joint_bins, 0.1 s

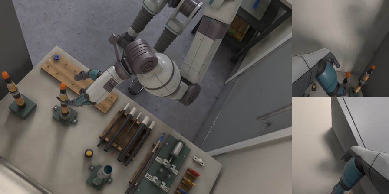R joints 90 62 -21 137 -121 78 -73, 586 -192 1483, 54 73 -43, 84 -48 25, 119, tips 21 -14 152, 30 130 154, 6 130 155. L joints 50 19 -18 128 20 -91 73, 701 68 1104, 32 -62 -72, -91 -42 -3, 45, tips 21 -13 152, 21 -103 153, 9 -54 93. Torso joints 486. Camera 930 294 1957, -41 -4 -91, -62 74 25

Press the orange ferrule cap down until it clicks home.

128 128 129 128 129 128 128 255 128 128 128 128 128 128 128 128 128 125 131 135 130 137 133 125 97 128 128 128 128 128 128 128 128 128 127
